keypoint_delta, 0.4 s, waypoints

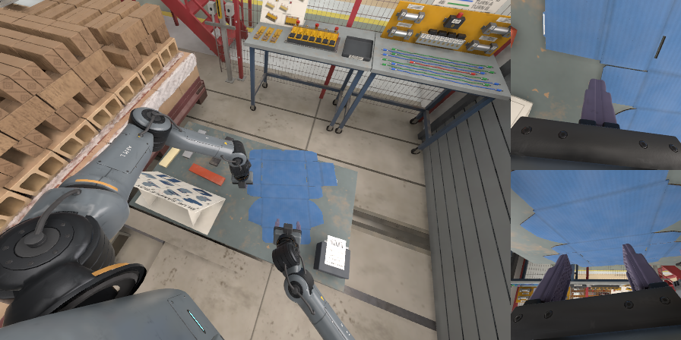R 136 775 155, 20 75 63, -98 12 16, 72. L -54 847 364, 5 100 4, 100 -5 -4, 0. Base. Head 41 62. Camera 893, 0 88 47, 100 0 0

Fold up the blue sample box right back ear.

R488588500482515498481493501 L500528503480502492480498492 B500500500
